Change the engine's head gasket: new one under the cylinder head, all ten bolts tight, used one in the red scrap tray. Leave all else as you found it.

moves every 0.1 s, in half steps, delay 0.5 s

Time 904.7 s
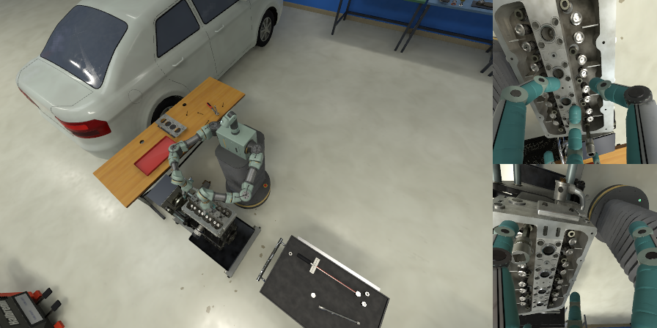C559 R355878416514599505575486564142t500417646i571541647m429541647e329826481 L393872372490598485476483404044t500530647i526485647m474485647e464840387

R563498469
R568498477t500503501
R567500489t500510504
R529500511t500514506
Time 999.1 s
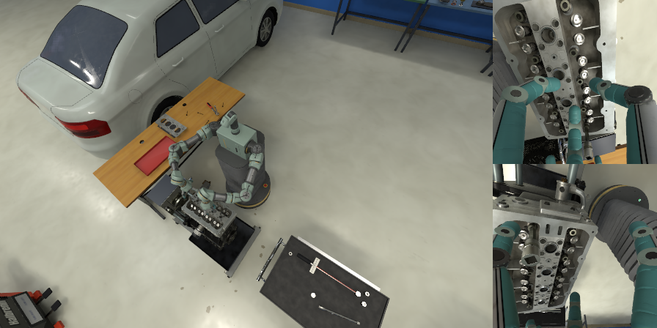C559 R354876415514599505575486564142t500418646i571541647m429541647e330825480 L393873372490598485475483405044t500530647i526485647m474485647e463842387

R444472576 L399492575495534494500
R423498594 L397490575496534496500
R420506599 L399492575496534496500
R420508597 L401492573496534496500
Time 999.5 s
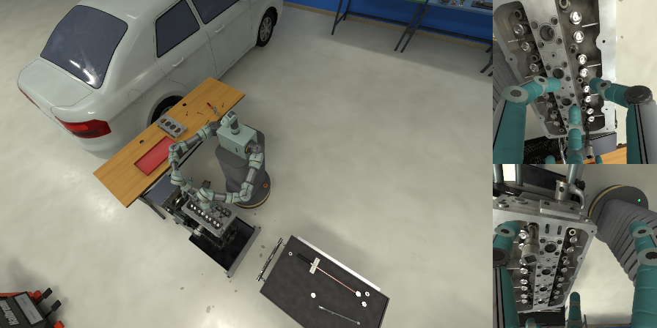C559 R354872416514599505575486564142t500418646i571541647m429541647e329823481 L388873375490599486470484406044t500530647i526485647m474485647e459841389

R427506590 L403492570498534496500
R450504564 L403492570498534496500
L409494568496532496500
R499498508 L439494549496524498500
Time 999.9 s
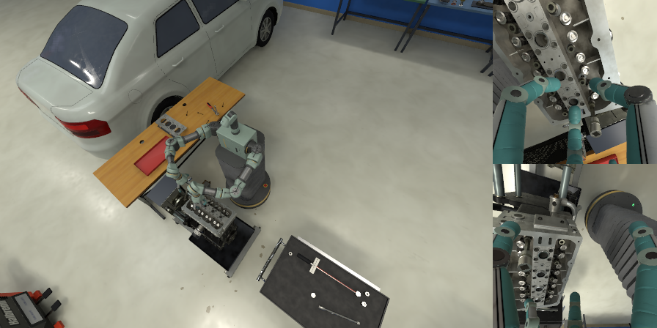C559 R343870430514599505575486564142t500418646i571541647m429541647e321821495 L370872387491598485451483415044t500530647i526485647m474485647e442839397

L474496525
hold
hold
hold
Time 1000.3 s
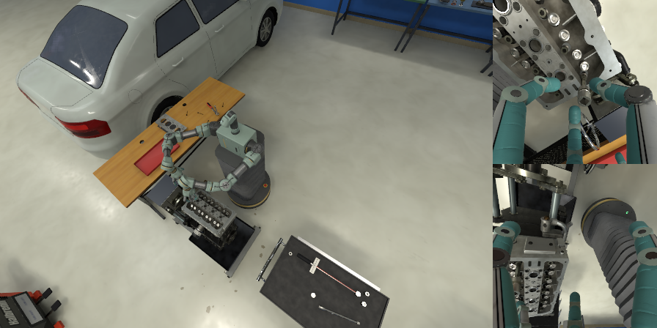C559 R333871442514599505575486564142t500418646i571541647m429541647e316823507 L355871398491599486436483425044t500530647i526485647m474485647e429837407

hold
hold
R500498502
R500498502
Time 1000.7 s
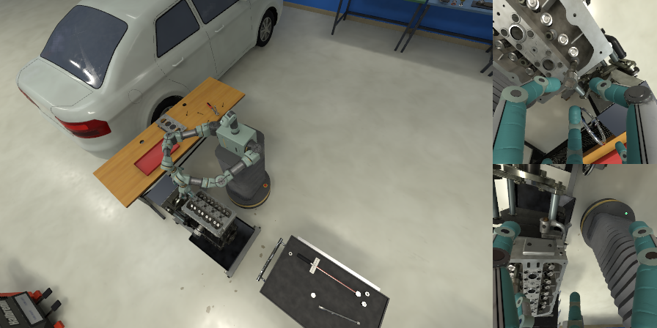C559 R333871442514599505575486564142t500418646i571541647m429541647e316823508 L349871402491598485430483431044t500530647i526485647m474485647e421836415

hold
hold
L504496504
hold
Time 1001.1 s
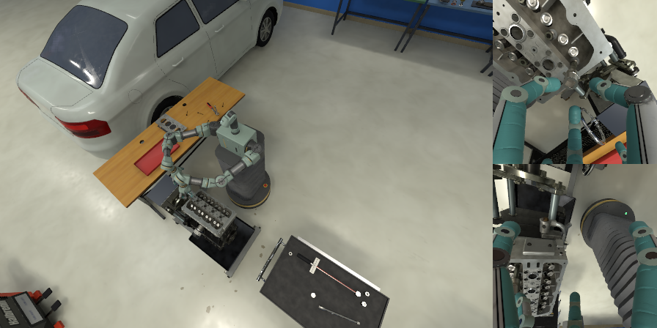C559 R333871442514599505575486564142t500418646i571541647m429541647e316823508 L349871403490598485430482430044t500530647i526485647m474485647e421836415

hold
L506508499e495514507
L508520497
L508532495
L508534495
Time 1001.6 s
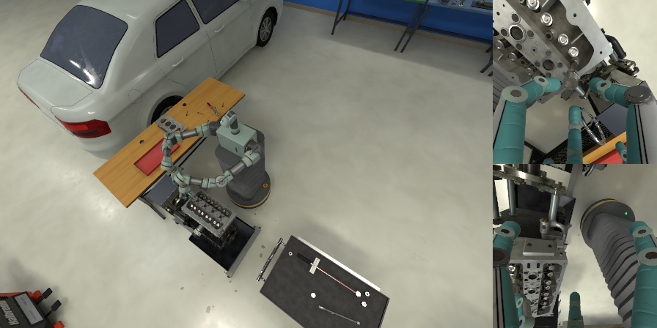C559 R332871442514599505575486564142t500418646i571541647m429541647e315823508 L349871403490598485430483430044t500530647i526485647m474485647e421836415

L508534495
L508532497
L508520497
hold
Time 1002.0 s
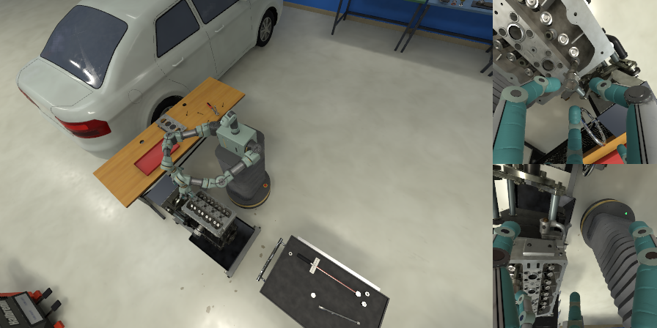C559 R332871442514599505575486564142t500418646i571541647m429541647e315823508 L349873402490598485430483430044t500530647i526485647m474485647e421838415

L506498501
hold
hold
hold
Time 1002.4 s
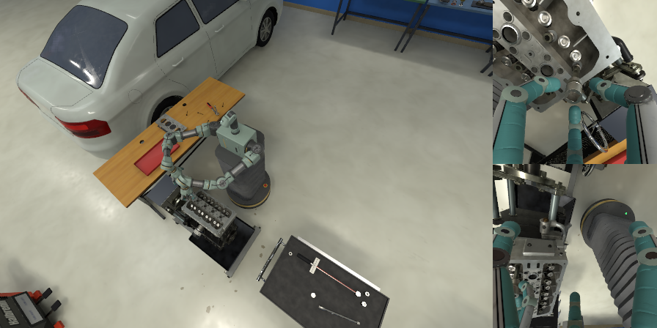C559 R332871442514599505575486564142t500418646i571541647m429541647e315823508 L349880401490598485430483430044t500530647i526485647m474485647e423844414

hold
L506498499
hold
hold
L506496501
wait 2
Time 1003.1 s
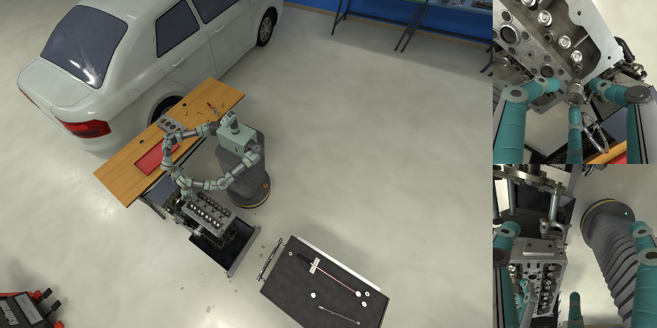C559 R332871442514599505575486564142t500418646i571541647m429541647e315823508 L350881401490598485430482431044t500530647i526485647m474485647e423844414

hold
Lt500492500i492504500m507504500
Lt500488500i489506500m510506500
Lt500488500i489506500m510506500
Lt500495498i494504497m506504497
Lt500486493i482511489m518510490
Lt500483491i480512487m520512487
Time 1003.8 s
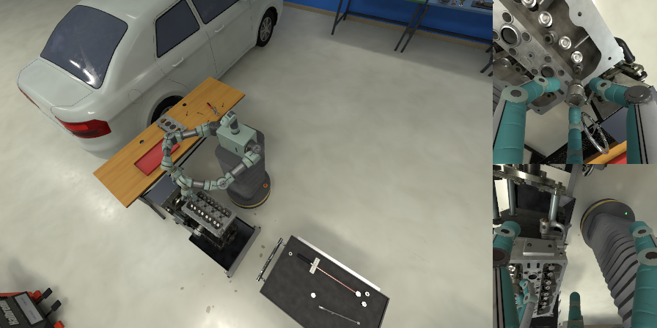C559 R332871442514599505575486564142t500418646i571541647m429541647e315823508 L350881401490598485430482430044t500530647i526485647m474485647e423844414

Lt500479488i475515483m525514483
Lt500473483i468519474m531518475
Lt500473483
Lm531518475
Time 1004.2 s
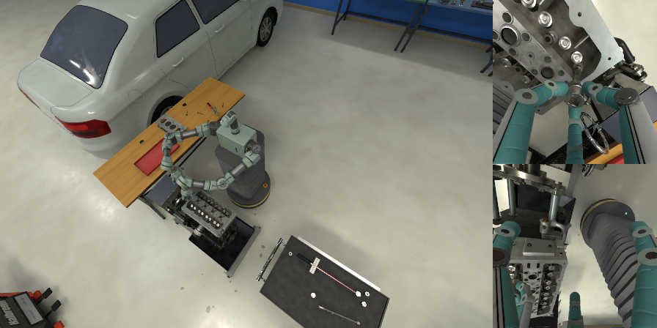C559 R332871442514599505575486564142t500418646i571541647m429541647e315823508 L350881401490598485430482430021t500519646i515491646m484491646e423844414

hold
hold
R534500496 L504496500502486502500t500475485i471518477m529516477
R565502491 L502496500502470504500t500479488i476516482m525514483
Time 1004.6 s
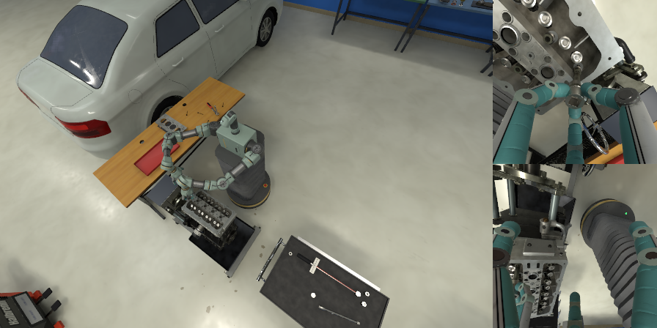C559 R332871442514599505575486564142t500418646i571541647m429541647e315823508 L350881401490598485430482430017t500517645i513492645m486492644e423844414

R591504486 L502494500505460506500t500481490i478515485m523512485
R597502486 L502494500505458508500
R595504486 L502494500505458508500m523513485
R589504489 L500496500503456508500
R563502491 L500494500503456506500
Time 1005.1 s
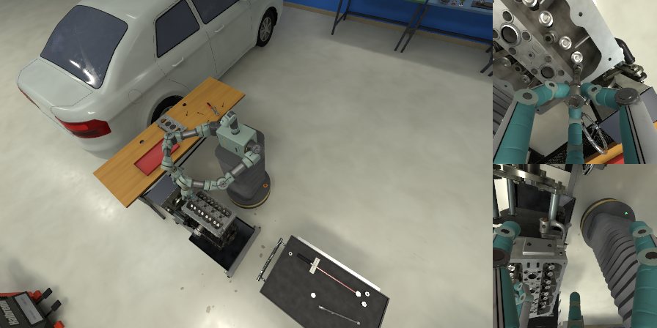C559 R335871442514599505575486564142t500418646i571541647m429541647e315823508 L350881401490598485433483428017t500517645i513492645m486492644e423844414

L500494500503460506500t500481490m522512486
L502486502502472504500
L505476506
L509456509500496502500i478513485m521512487
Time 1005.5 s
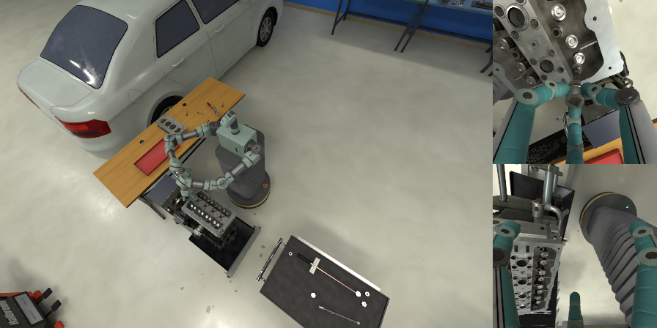C559 R352873439513599505575486564142t500418646i571541647m429541647e318822500 L349881400490598485457483411017t500517645i514492645m486492644e422843414

L517442510
L553454503t500479488i475515482m524514483
L594478492t500476486i473517479m527516480
L627500483t500474484i470519476m529517477
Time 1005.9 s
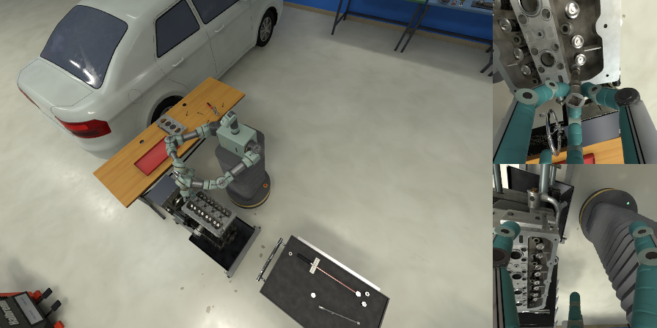C559 R356873438514599505575486564142t500418646i571541647m429541647e319822499 L348879400491598485475483405017t500517645i514492645m486492644e422841415

L639508481
L639508483
L637508486i471518476m529516478e618512433
L635508486e619512443
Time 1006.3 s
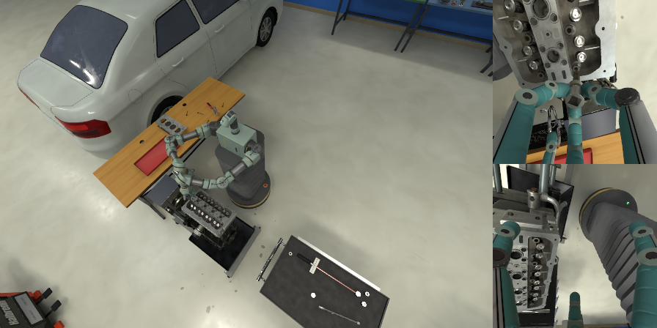C559 R356873438514599505575486564142t500418646i571541647m429541647e319822499 L355872401490598485476482405017t500517645i514492645m486492645e428838408

L629508486e614512454
L591510488
L548510493
hold
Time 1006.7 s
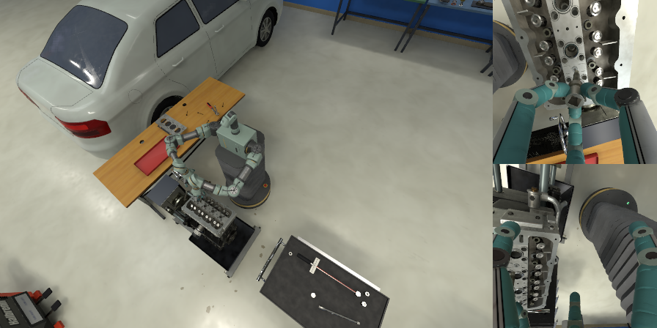C559 R356873438514599505575486564142t500418646i571541647m429541647e319822499 L378874397489598484476482405017t500517645i514492645m486492644e449840393

hold
hold
hold
L504496502
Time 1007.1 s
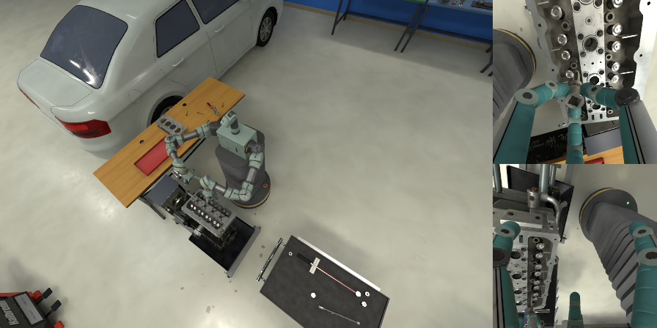C559 R356873438514599505575486564142t500418646i571541647m429541647e319822499 L395876395490598485476482405017t500517645i514492645m486492644e463841387

hold
hold
hold
R504498500 L500498502
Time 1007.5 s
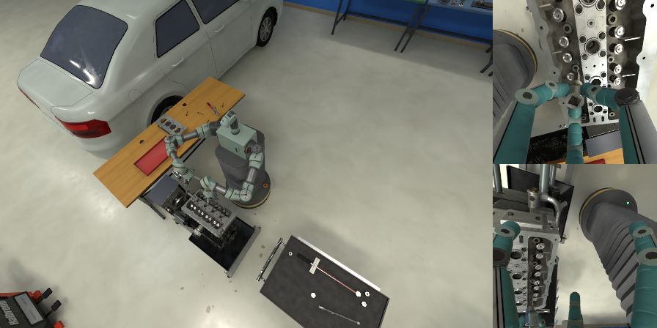C559 R356873438514599505575486564142t500418646i571541647m429541647e319822499 L395876395490598485475483405017t500517645i514492645m486492644e465842387

hold
hold
R502498502 L502496502
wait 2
L500502500502500498500
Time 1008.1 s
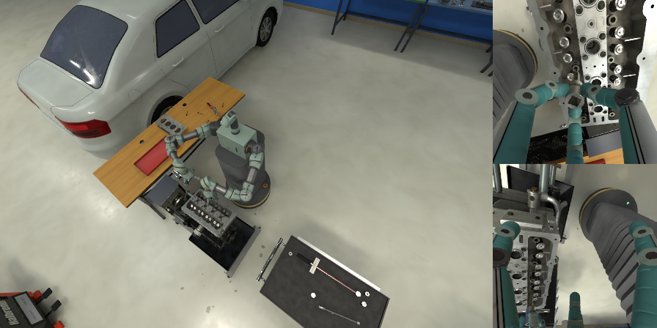C559 R356873438514599505575486564142t500418646i571541647m429541647e319822498 L395876395490598485475483405017t500517645i514492645m486492644e465842387

L498508500501500494500
L494512499501500492500
L494512501501498494500
L496506500502498496500
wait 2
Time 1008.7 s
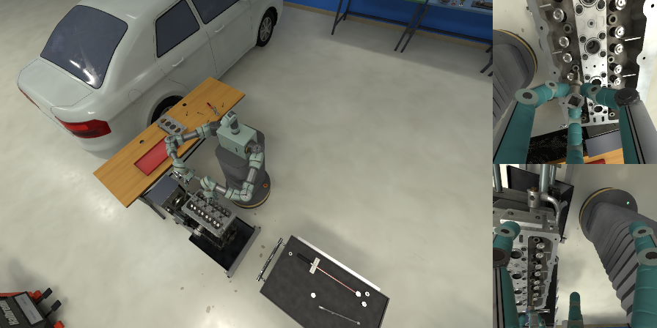C559 R357873438514599505575486564142t500418646i571541647m429541647e319822498 L395877395491599486475484404017t500517645i514492645m486492644e464842387

hold
L502504500498500500500
L502512500
L502516500498500498500
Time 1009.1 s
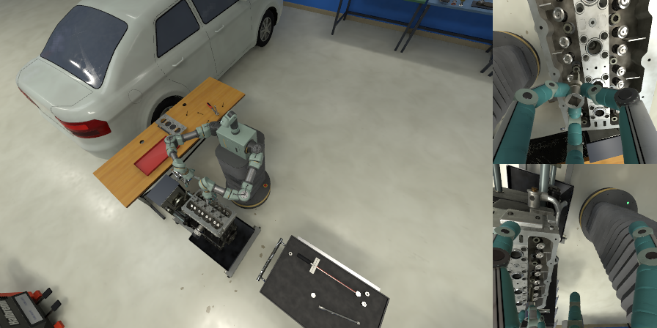C559 R356873438514599505575486564142t500418646i571541647m429541647e319822498 L394879395495599486475486404017t500517645i514492645m486492644e462842388

L502514500
L502508498
L502506500i471519476
L500502500500494502500
L500502502500486502500
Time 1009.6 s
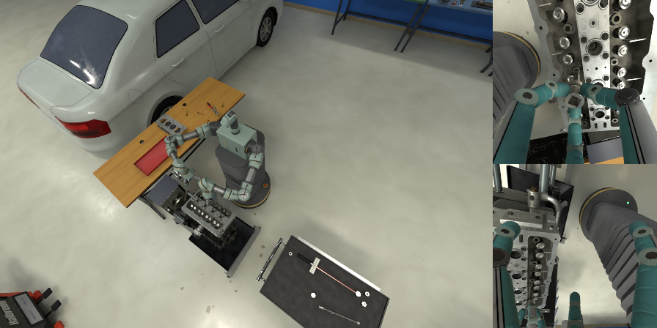C559 R357873438514599505575486564142t500418646i571541647m429541647e319822498 L394880394495599486476485404017t500517645i514492645m486492644e462843388

L500502500502482504500
L502502498502480504500
L502502498502480504500
L504502498502478504500
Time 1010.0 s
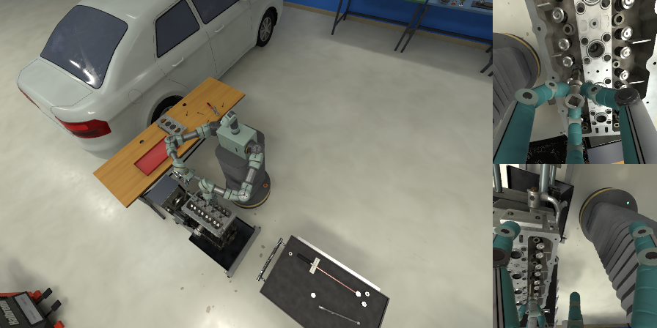C559 R357873438514599505575486564142t500418646i571541647m429541647e319822498 L394883394496599486475485404017t500517645i514492645m486492644e462845388

L504502500502478504500
L506502501502480504500e502506500
L504502504502480502500
L502502504502480502500
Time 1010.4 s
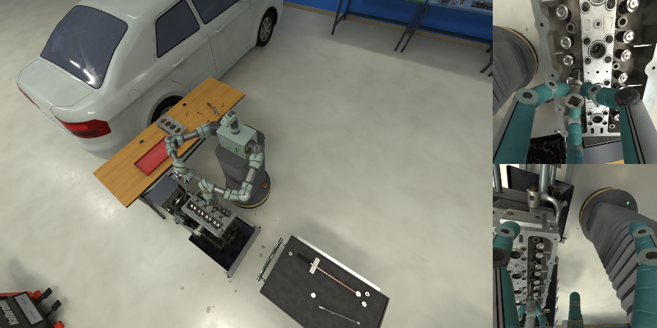C559 R357873438514599505575486564142t500418646i571541647m429541647e319822498 L393883394496599486485486402016t500517645i514492645m487492644e462844388

L500502502502480502500
L498502500502478504500
L500504498502474504500
L502508498503468506500
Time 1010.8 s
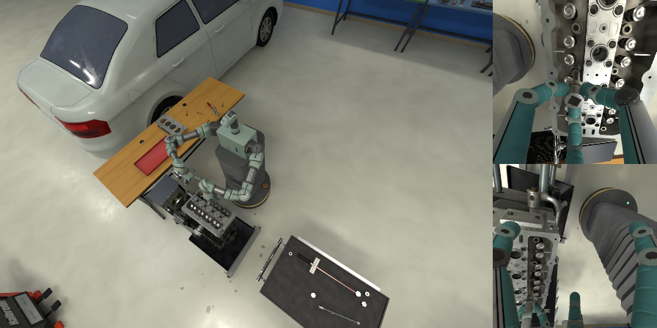C559 R357873438514599505575486564142t500418646i571541647m429541647e319822498 L393883394495599487496486401016t500517645i514492645m487492644e463843388

L504510498505462506500
L504514498505460506500e506512499
L504514498504470504500t501474484i467518474m527518478e498516502
Lt501474484e500518502
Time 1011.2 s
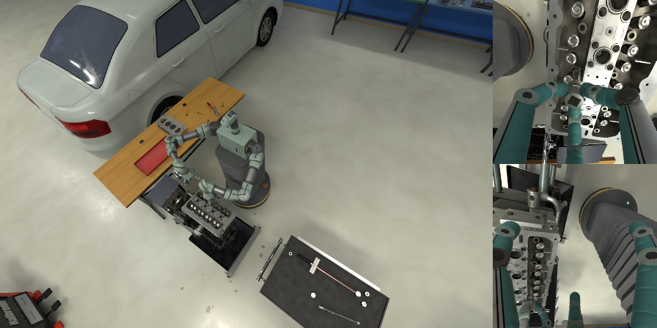C559 R357873438514599505575486564142t500418646i571541647m429541647e319822498 L393883394495599487510488401016t500517645i515492645m487492644e462842387

Lt501474483i465519472
Lt501474483m528518477
Lt501474483
L504510496t501473482i464520470m530518475
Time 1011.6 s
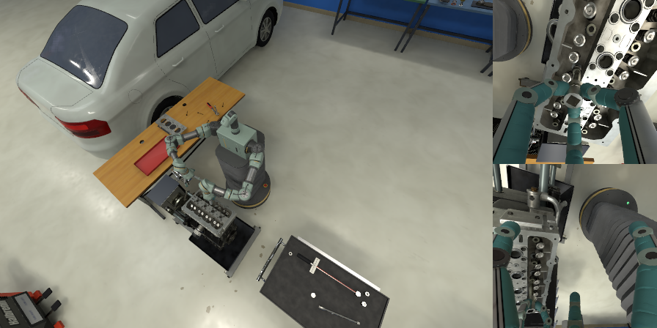C559 R357873438514599505575486564142t500418646i571541647m429541647e319822498 L393883394494599488528490405016t500516644i516493645m488492644e463841387

L504506496t501473482
L504500498t501473482i463520469
L504494500t501473483
L504490502498500500500t501473482
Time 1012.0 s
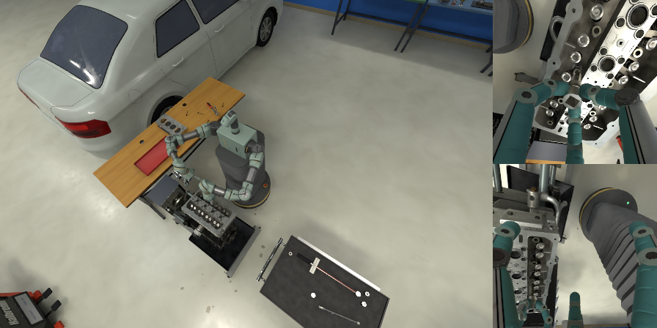C559 R357873438514599505575486564142t500418646i571541647m429541647e319822498 L393883394494599489535492407016t500515644i516492645m488493644e463842387

L504488502498512498500t501473482
L504486504496526496500t501473483i463522467
L505488506495536494500t501473483m532516475
L503488506495540494500t501473483
L502490504495540494500t501474483i464522468m532515475
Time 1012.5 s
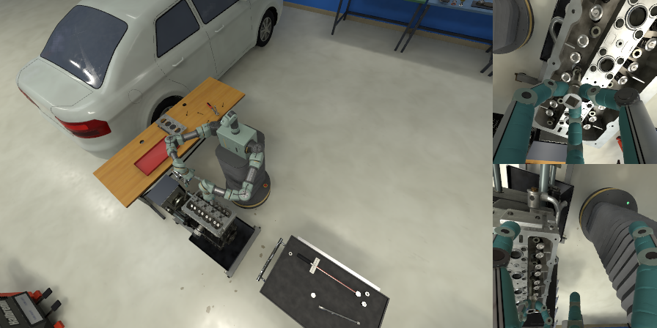C559 R357873438514599505575486564142t500418646i571541647m429541647e319822498 L393883394495599489535492407016t500515644i515491645m487493644e463841387

L502490502497540494500t501474483i465521469m531515475
L504492502497540494500t501474484i466521470m531514476
L504490504497540494500t501475484i465522469e490518505
L504490504495540494500t501475484e490518505
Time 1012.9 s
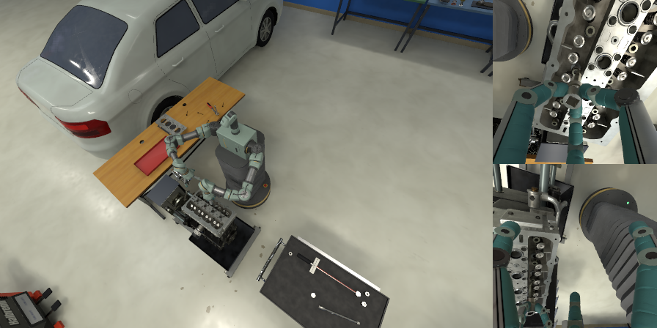C559 R357873438514599505575486564142t500418646i571541647m429541647e319822498 L393882394495599488523489403016t500515644i515491645m487494644e463840387

L504490504495538494500t501475484i466521470m531514477e490516505
L502494504496526496500t501475484e494506503
L502496504t501475485
Lt501475485m531513477
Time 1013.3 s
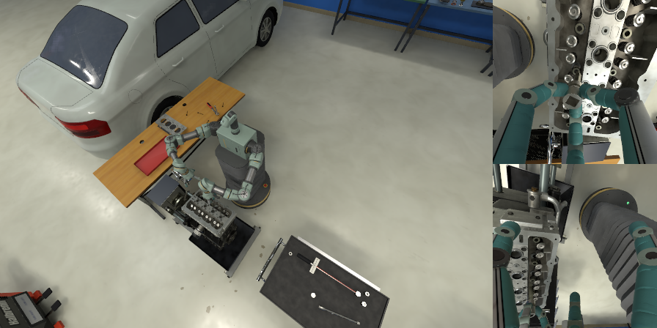C559 R356873438514599505575486564142t500418646i571541647m429541647e319822498 L394880394496599487496487401016t500515644i515491645m487494644e462841387

Lt501475485
Lt501475484
L502496500502500500500t502476485i466521471m530512478
L500504498506500495500t502476486m530512479
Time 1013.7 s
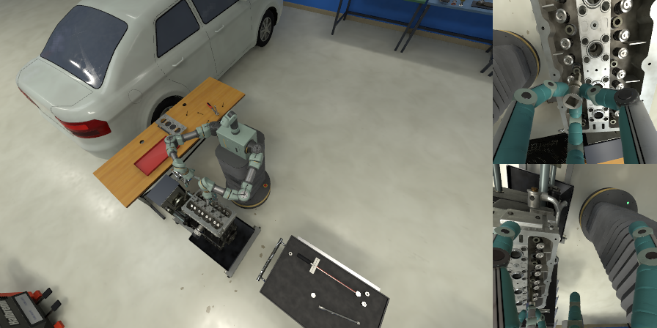C559 R357873438514599505575486564142t500418646i571541647m429541647e319822498 L394879394496599486477485404016t500515644i515491645m487494644e462842388

L496510496507500489500t502477486i467521472m529512479
L496516496t502477486e481494506
L496512498503500494500t502477486m529511480e490492503
L502508498t502477486e500498500
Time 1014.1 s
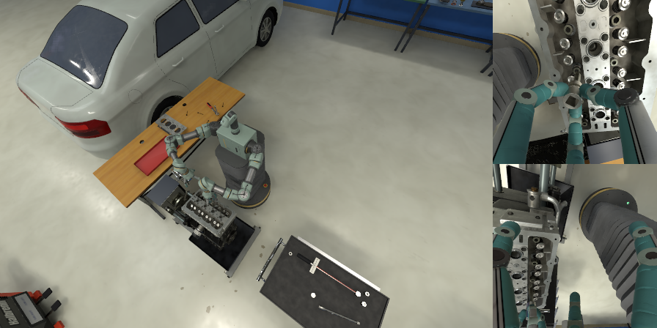C559 R357873438514599505575486564142t500418646i571541647m429541647e319822498 L394879395496599485475485404016t500515644i515491645m487493644e462842388

L504504500500498500500t502478486e496510502
L504502500500492502500t502478487i467520473e496512502
L502502502500486504500t502478487m528510481e500506500
L500502500502482504500t502478487
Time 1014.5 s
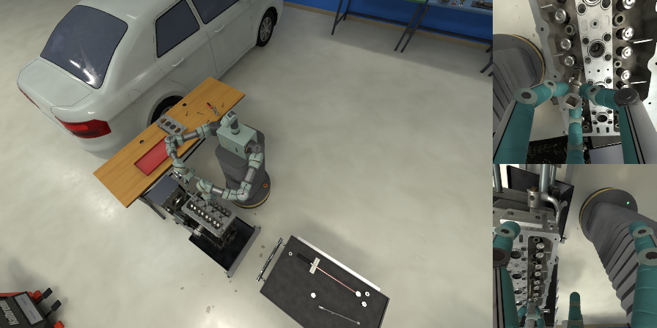C559 R357873438514599505575486564142t500418646i571541647m429541647e319822498 L393882394501599489475489404016t500515644i515491645m487493644e459842388

L502500498502480504500t502478487
L502500498502480502500t502478487
L504502498502480502500t502478487
L504502500502480502500t502478487m528510481
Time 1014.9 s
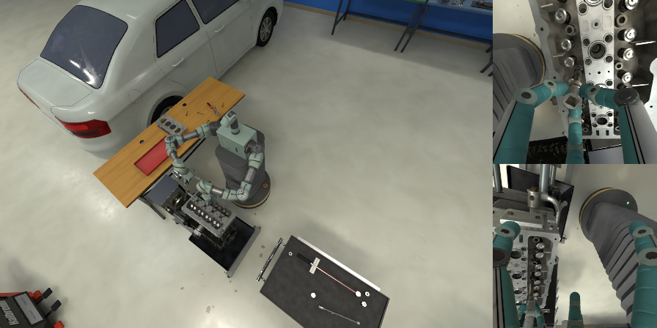C559 R357873438514599505575486564142t500418646i571541647m429541647e319822498 L393883394501599489477490403016t500515644i515491645m487493644e460841388

L504502502502480504500t502479487
L502502504500480504500t502479487
L502502504502480504500t502479487
L500500502502480504500t502479487i467520472m528510481
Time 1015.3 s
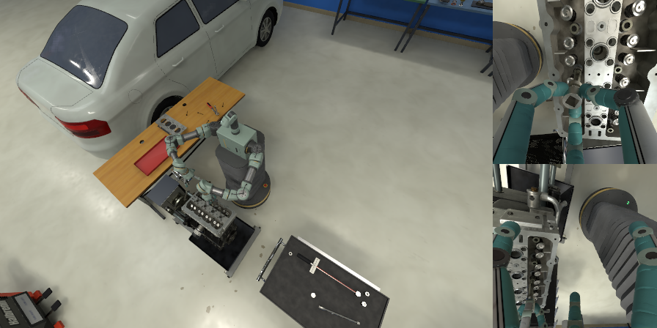C559 R357873438514599505575486564142t500418646i571541647m429541647e319822498 L393883393500600491490491401016t500515644i515491645m487493644e460840388

L500500500502478504500t502479488
L500500498502480504500t502479488i466520471
L504500496500480502500t502478487m528510480
L506500495502480502500t502479487
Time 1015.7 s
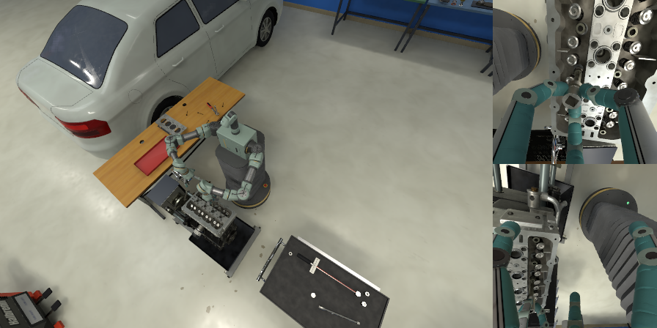C559 R357873438514599505575486564142t500418646i571541647m429541647e319822498 L393883394500600491500491400016t500515644i516491645m487493644e461839388

L508500497502478502500t502479488m528510481e504508500
L506502501502478504500t502479488
L506502503502480504500t502478487i464520469
L503502506500480504500t502479488i464520470m528511481
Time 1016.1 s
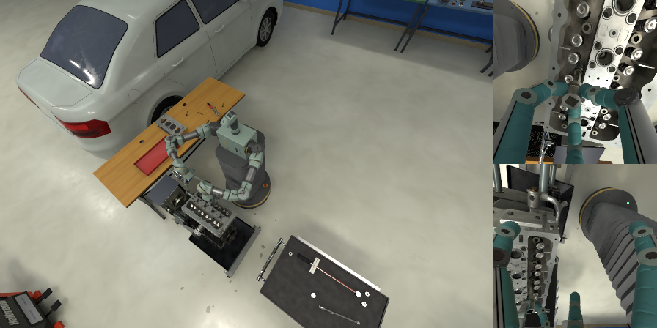C559 R357873438514599505575486564142t500418646i571541647m429541647e319822498 L393883393498600493514493401016t500515644i516491645m488492644e462838387

L501502506502480502500t502479488
L496500502502480502500t502479488
L496500498502480504500t502479488m527510481
L500502496502476504500t502479488
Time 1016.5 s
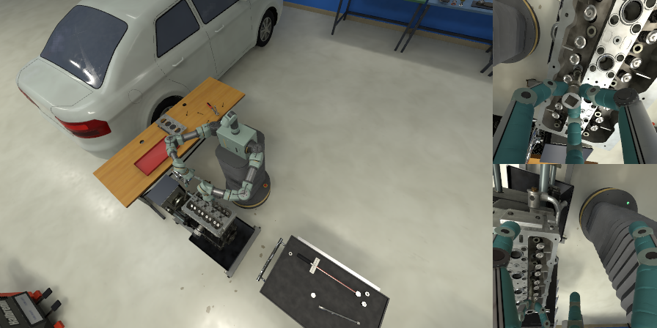C559 R357873438514599505575486564142t500418646i571541647m429541647e319822498 L393883393498600494525495403016t500515644i516491645m488492644e463838387

L506506497503470506500t502480488i465520470m527510482
L506510497503462506500t502480488
L506512497503460506500t502480488
L504512496502470504500t502480488i464519470
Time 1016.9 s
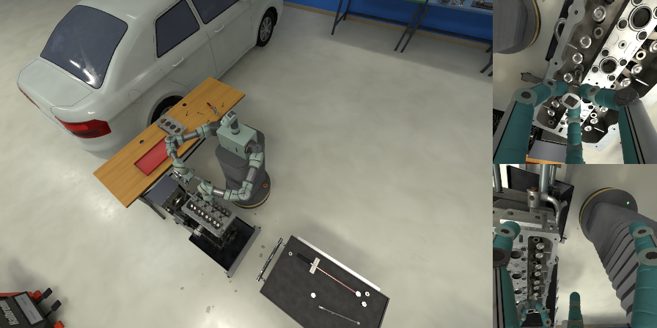C559 R357873438514599505575486564142t500418646i571541647m429541647e319822498 L393883394497600495536496407016t500515644i516491645m488492644e463838387

L502512496t503479488i463519469m526512482
Lt503479488i461518468m526514482
L502510498500498500500t503479488i460518467m526515481
Lt503479488
